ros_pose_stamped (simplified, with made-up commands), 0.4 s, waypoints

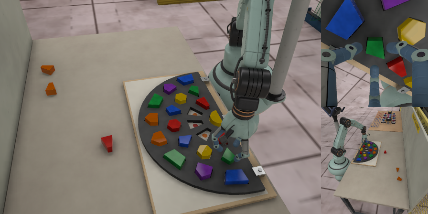R 230 462 71, 3 4 -100, 11 -99 -4, 48, tips 0 -32 147, 28 16 146, -28 16 146. Base. Camera 583 918 742, -19 -70 -69, -97 24 2
pose: {position: {x: 0.2304, y: 0.4624, z: 0.0708}, orientation: {x: -0.998, y: -0.053, z: -0.014, w: 0.022}}
gripper: {position: 0.0480}
thumb: {thumb_x: 0.0000, thumb_y: -0.0320, thumb_z: 0.1466}
index: {index_x: 0.0278, index_y: 0.0156, index_z: 0.1460}
middle: {middle_x: -0.0278, middle_y: 0.0162, middle_z: 0.1462}
base: {forward: 0.0000, left: 0.0000, turn_left: 0.000}

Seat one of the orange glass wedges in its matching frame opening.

pose: {position: {x: 0.2421, y: 0.4505, z: 0.0744}, orientation: {x: -0.998, y: -0.054, z: -0.022, w: 0.019}}
gripper: {position: 0.0395}
thumb: {thumb_x: 0.0000, thumb_y: -0.0270, thumb_z: 0.1456}
index: {index_x: 0.0218, index_y: 0.0126, index_z: 0.1450}
middle: {middle_x: -0.0218, middle_y: 0.0132, middle_z: 0.1452}
base: {forward: 0.0000, left: 0.0002, turn_left: 0.000}
